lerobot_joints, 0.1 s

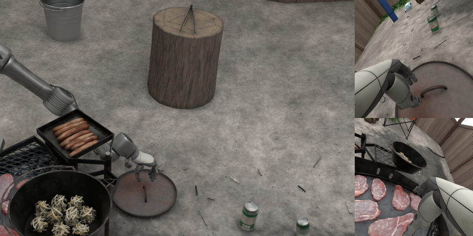R joints 91 68 -63 116 -105 85 -111, 556 -161 555, 0 0 -100, 100 0 0, 104, tips 9 -10 133, 25 112 135, 7 113 135, -11 113 131. L joints 26 39 -26 58 10 -62 78, 663 590 91, -1 0 -100, -50 -86 0, 39, tips 14 -24 134, 25 -79 135, 6 -79 135, -11 -78 131. Torso joints 134. Camera 1664 -603 1572, -47 65 -59, 76 64 9
{"right_j1.pos": 90.5, "right_j2.pos": 68.3, "right_j3.pos": -63.2, "right_j4.pos": 116.3, "right_j5.pos": -105.2, "right_j6.pos": 84.6, "right_j7.pos": -110.9, "right_grip.pos": 100, "right_thumb_x.pos": 8.8, "right_thumb_y.pos": -10.0, "right_thumb_z.pos": 133.1, "right_index_x.pos": 24.9, "right_index_y.pos": 112.3, "right_index_z.pos": 134.9, "right_middle_x.pos": 6.5, "right_middle_y.pos": 112.7, "right_middle_z.pos": 135.3, "right_ring_x.pos": -11.4, "right_ring_y.pos": 113.1, "right_ring_z.pos": 131.3, "left_j1.pos": 26.5, "left_j2.pos": 38.8, "left_j3.pos": -25.5, "left_j4.pos": 57.5, "left_j5.pos": 10.3, "left_j6.pos": -62.4, "left_j7.pos": 77.7, "left_grip.pos": 37, "left_thumb_x.pos": 14.2, "left_thumb_y.pos": -23.8, "left_thumb_z.pos": 134.2, "left_index_x.pos": 24.6, "left_index_y.pos": -78.5, "left_index_z.pos": 135.1, "left_middle_x.pos": 6.3, "left_middle_y.pos": -79.0, "left_middle_z.pos": 135.0, "left_ring_x.pos": -11.2, "left_ring_y.pos": -78.2, "left_ring_z.pos": 131.3, "t1.pos": 133.9}

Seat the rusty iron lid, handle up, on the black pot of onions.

{"right_j1.pos": 90.5, "right_j2.pos": 68.3, "right_j3.pos": -63.2, "right_j4.pos": 116.4, "right_j5.pos": -105.2, "right_j6.pos": 84.6, "right_j7.pos": -110.9, "right_grip.pos": 100, "right_thumb_x.pos": 8.8, "right_thumb_y.pos": -9.9, "right_thumb_z.pos": 133.1, "right_index_x.pos": 24.9, "right_index_y.pos": 112.2, "right_index_z.pos": 134.9, "right_middle_x.pos": 6.5, "right_middle_y.pos": 112.7, "right_middle_z.pos": 135.4, "right_ring_x.pos": -11.4, "right_ring_y.pos": 113.0, "right_ring_z.pos": 131.4, "left_j1.pos": 28.2, "left_j2.pos": 36.0, "left_j3.pos": -27.1, "left_j4.pos": 50.5, "left_j5.pos": 8.7, "left_j6.pos": -57.8, "left_j7.pos": 79.0, "left_grip.pos": 28, "left_thumb_x.pos": 15.2, "left_thumb_y.pos": -33.8, "left_thumb_z.pos": 132.2, "left_index_x.pos": 24.6, "left_index_y.pos": -73.5, "left_index_z.pos": 134.1, "left_middle_x.pos": 6.3, "left_middle_y.pos": -77.0, "left_middle_z.pos": 134.0, "left_ring_x.pos": -11.2, "left_ring_y.pos": -77.0, "left_ring_z.pos": 131.4, "t1.pos": 133.9}
